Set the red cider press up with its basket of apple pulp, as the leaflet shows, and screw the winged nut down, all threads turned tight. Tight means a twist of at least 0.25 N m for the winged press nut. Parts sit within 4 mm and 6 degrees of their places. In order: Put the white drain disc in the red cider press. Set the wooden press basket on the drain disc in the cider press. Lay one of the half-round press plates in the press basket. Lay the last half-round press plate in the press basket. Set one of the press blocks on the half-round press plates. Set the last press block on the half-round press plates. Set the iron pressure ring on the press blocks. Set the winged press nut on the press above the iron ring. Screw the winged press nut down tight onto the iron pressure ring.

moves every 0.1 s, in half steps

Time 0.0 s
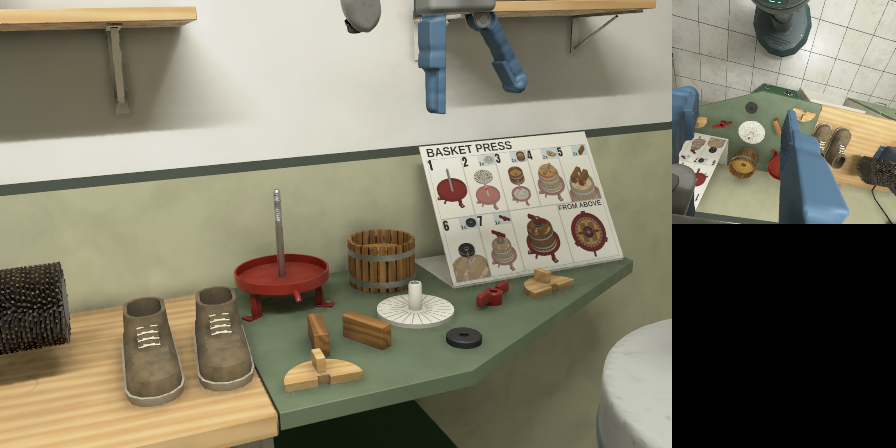C515 R530519443500600499404500472090e583420372

R502498498
B504503500
B514509500
B528519500
B539527501
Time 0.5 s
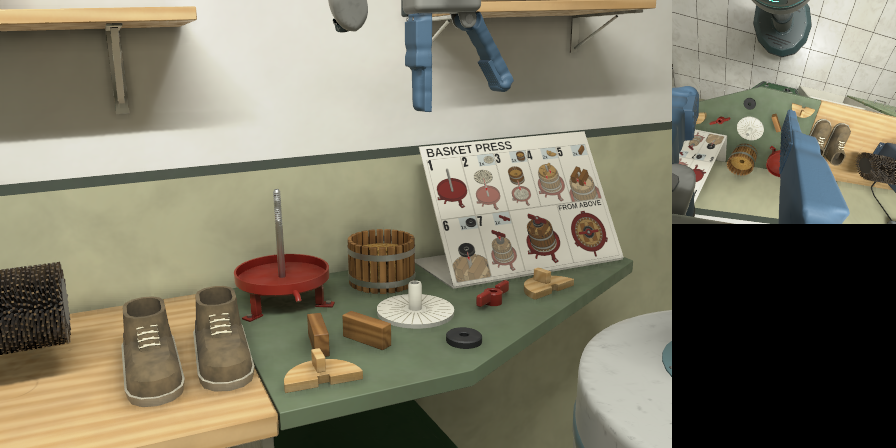C515 R525519448500600500404500472090e578420376

B546532501
B548532501
B545530500
B536524500
B524516500
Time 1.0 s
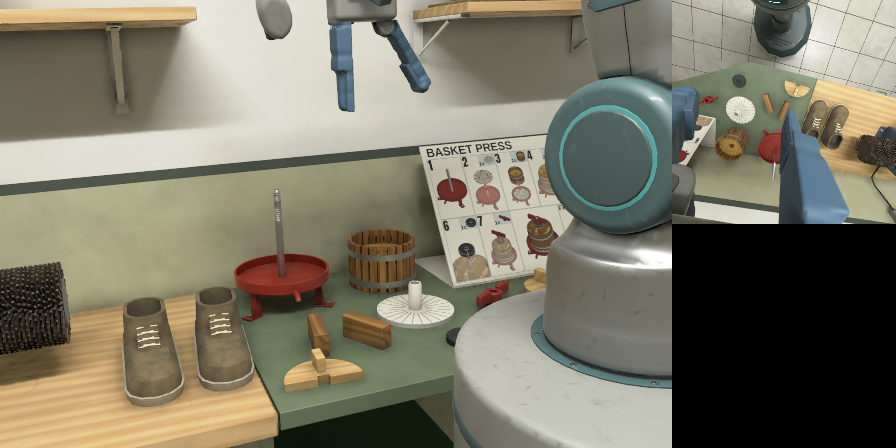C515 R503519465501600499404500472090e558420393

hold
hold
hold
hold
hold
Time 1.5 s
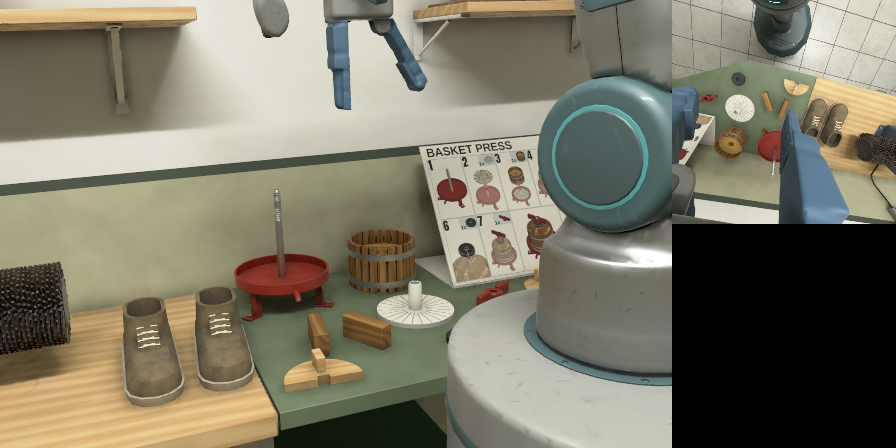C515 R503519466500600499404500472090e555420395

R508512503498502498500
R522528502496504496460
R532554515498506498460
R531574531504506502460
R527588552517504508462
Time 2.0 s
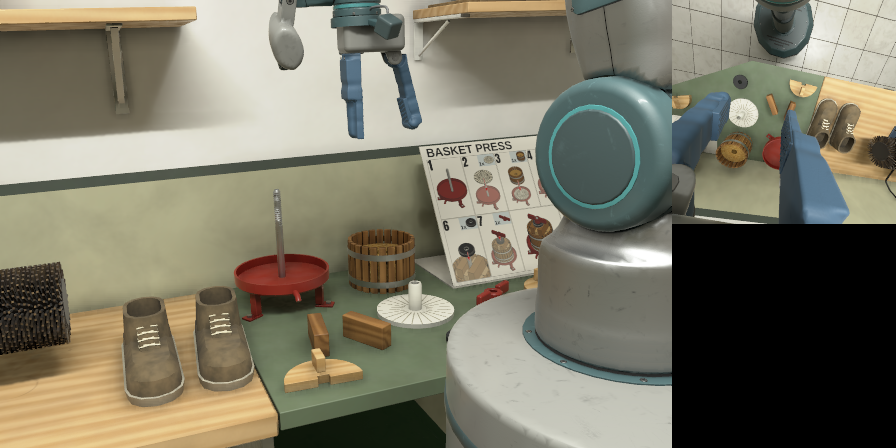C515 R508531471501600499403500475052e553421400

R522592564527500514500
R523592570534498517500
R525592570538498517500
R528594566537498515500
R532596559537498511500
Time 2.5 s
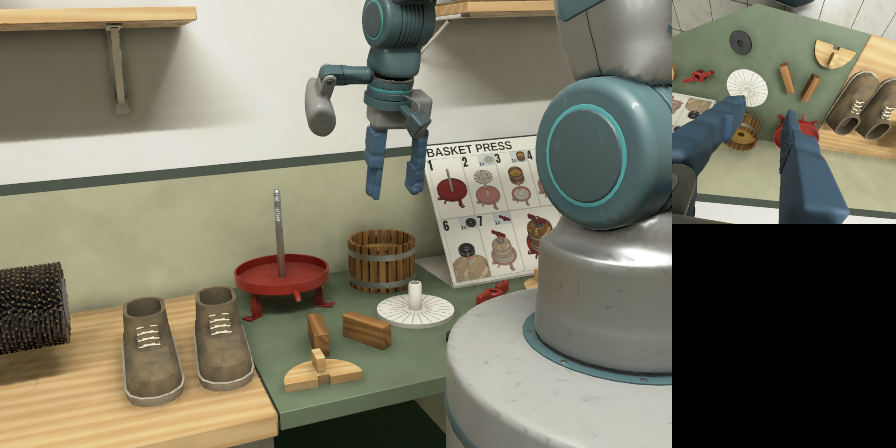C515 R514556488487596526404495473048e550424411

R535598555537498509500
R537598553537496509500
R539596555535498507500
R546592560537500505500
R542588558534500503500
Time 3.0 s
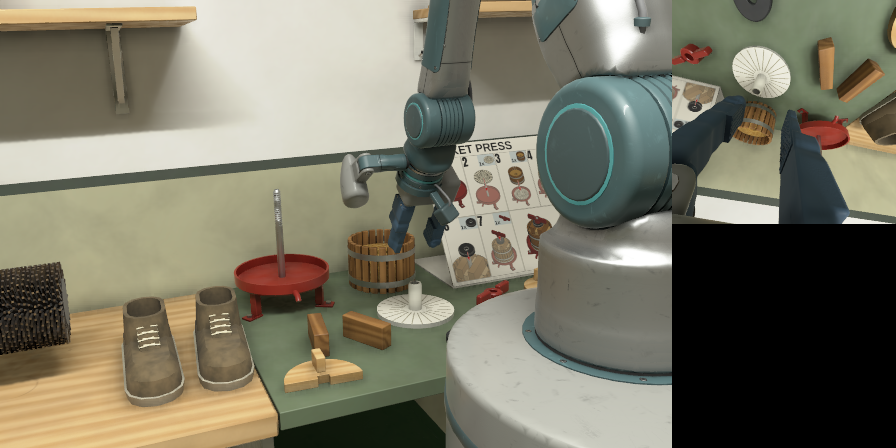C515 R523581502481583552405497470048e546435436

R535584555528500503500
R528572546520502502500
R523560532510504501500
R516540519504504500500
R509526511
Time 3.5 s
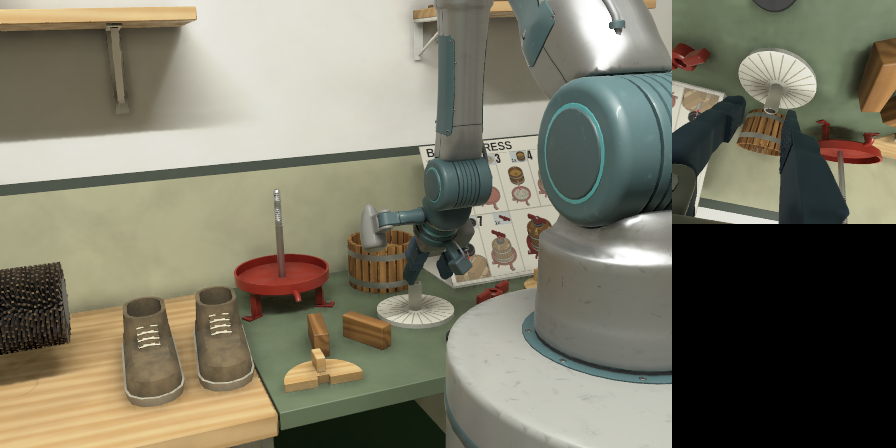C515 R529597512481577561404499472048e545453457

R504514504
R502508500
R500500500
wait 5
R500496498
hold
R500496496
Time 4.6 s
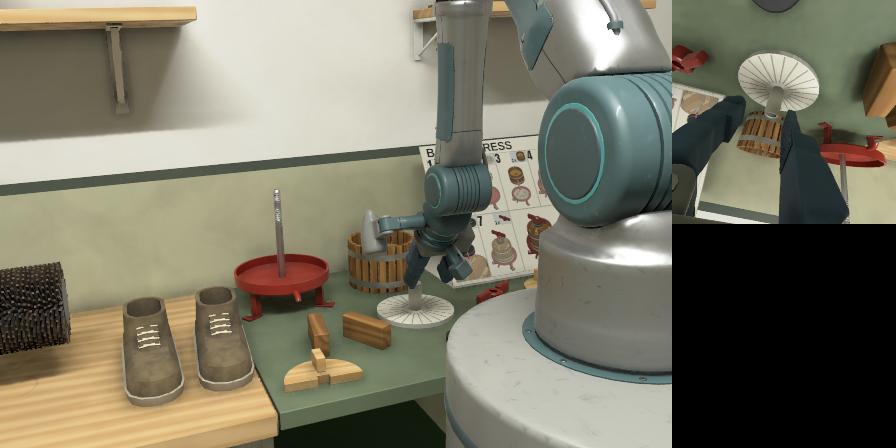C515 R529598512482577562404500472048e545455459

hold
hold
hold
R499506506
R495518516
R492532527
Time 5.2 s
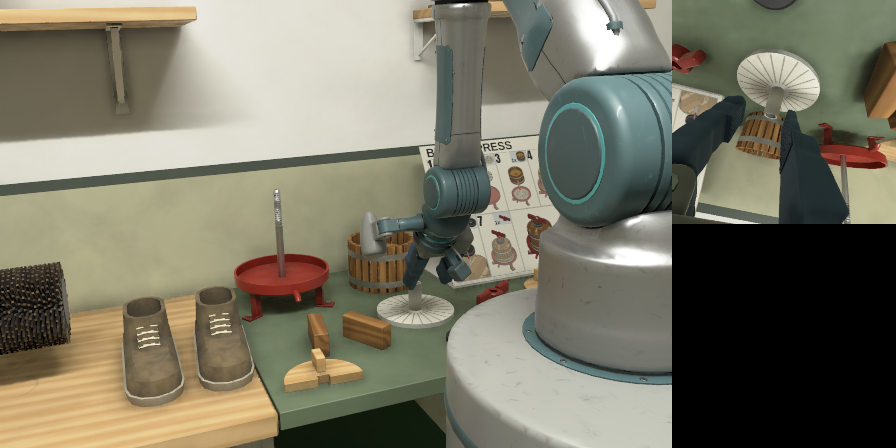C515 R529600514482577562404500472048e544456460

R493538533
R495536531
R496530524
R499520516500500500500
R501514512
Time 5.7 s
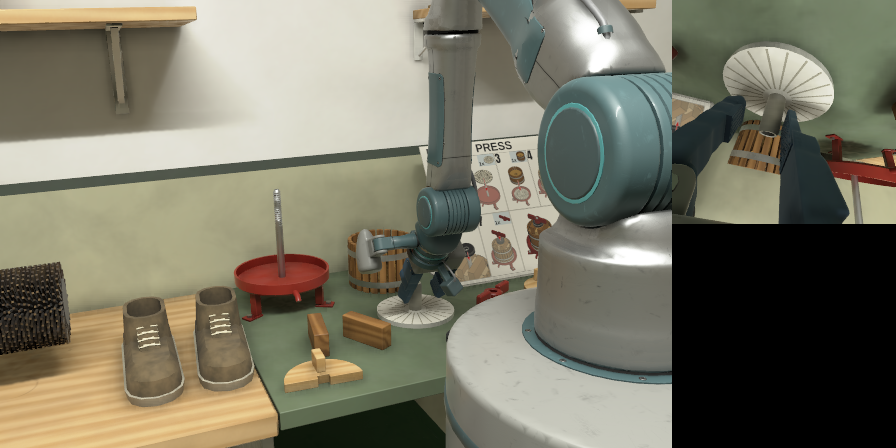C515 R527609521482577561404500472048e543465467

R503504506
hold
hold
R500498498500500500460
R500498498500500500460
R500498498500500500460
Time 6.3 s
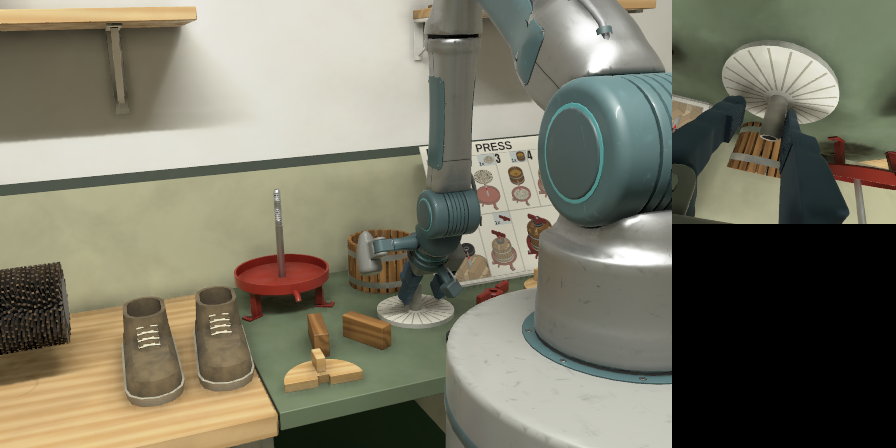C515 R527610522482577561404500472043e543466467

R502498498500500500460
R502498498500500500476
hold
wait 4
R498480502502500500500
R497460506504500502500
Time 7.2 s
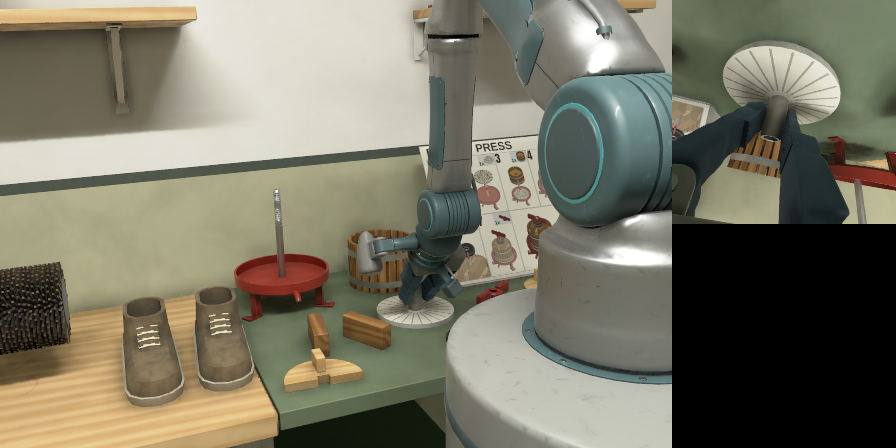C515 R527609522482577561404500472023e544466467

R491432511506500503500
R483412510507500507500
R464398503499500512500
R443396495492498517500
R427404489483498516500
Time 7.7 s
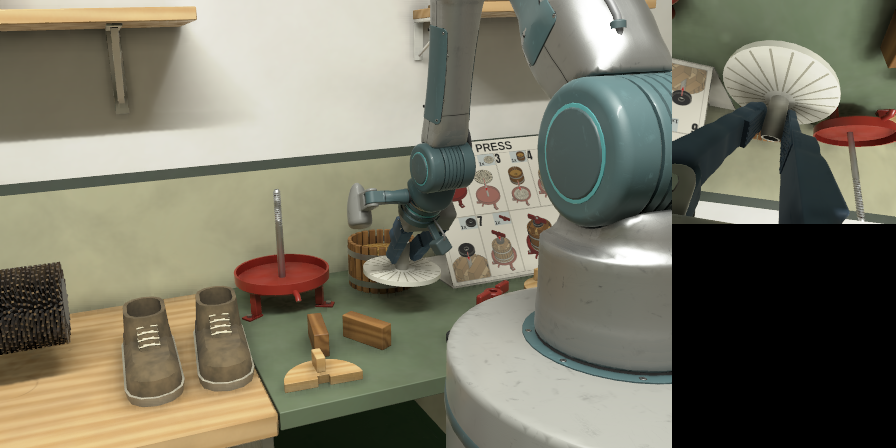C515 R520588524476575562404492472023e545450454

R419414487479498512500
R425430489480500506500
R437446490484500499500
R443456487486500497500
R441444495489506491500
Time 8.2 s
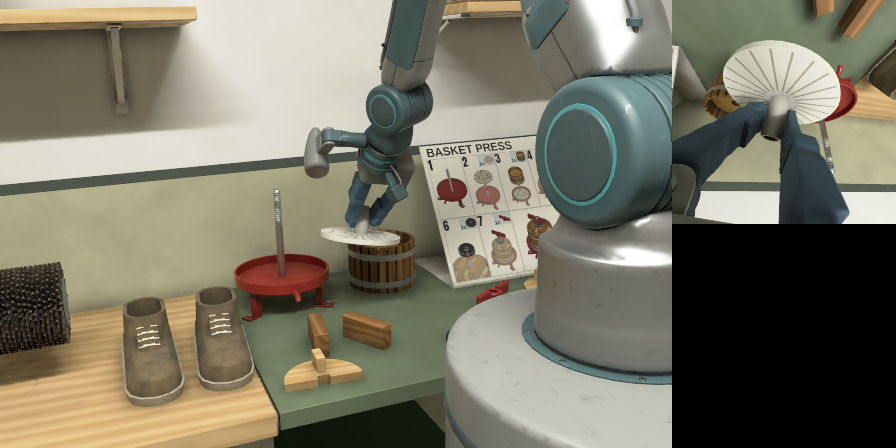C515 R503572521473583550405484474023e541439440

R438428506493514485500
R438416520500522480500
R449412537512528479500
R454414550521528484500
R449424555521522492500
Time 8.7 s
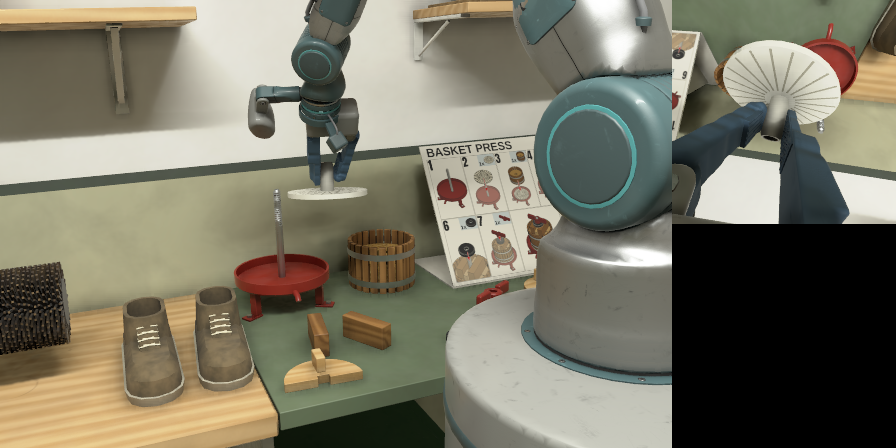C515 R489553528496583555400500492023e532437432

R434446550520510500500
R419470540514500505500
R416492528511494505500
R427506519506492503500
R451514511
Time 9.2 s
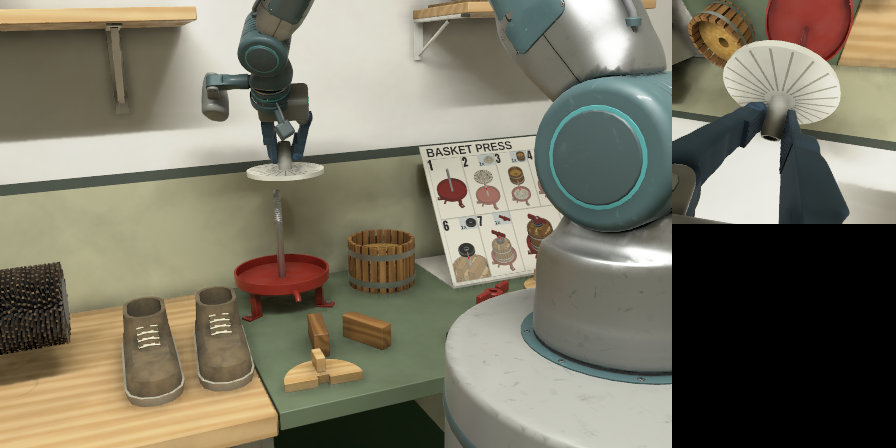C515 R470546538496577564400500495023e522443435

R476516504
R492514499500498500500
R500510496
R504504496
hold
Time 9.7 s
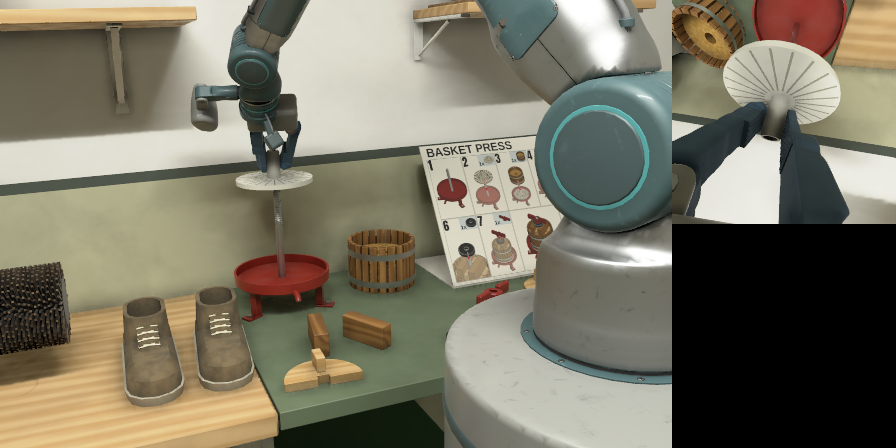C515 R466550539495576564400500493023e520446437

R504498498
hold
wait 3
R506496497
hold
hold
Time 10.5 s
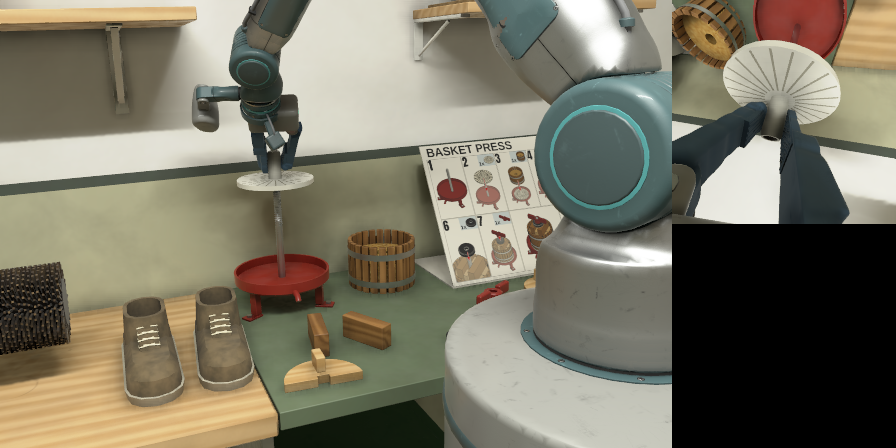C515 R466550539495576564400500493023e520446437

hold
R504502498
R504508500498500498500
R504514500
R504514500
R504514498
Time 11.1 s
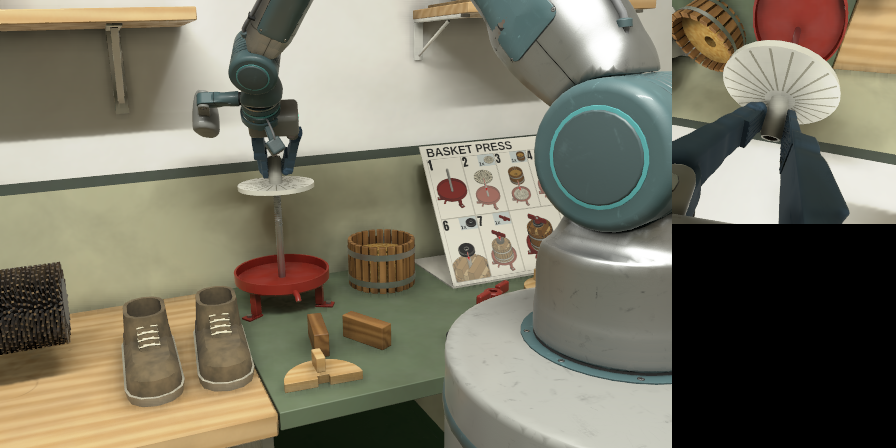C515 R467553539496577563400501493023e519447438

R504512498
R504514498
R504520498
R504532498
R502546498
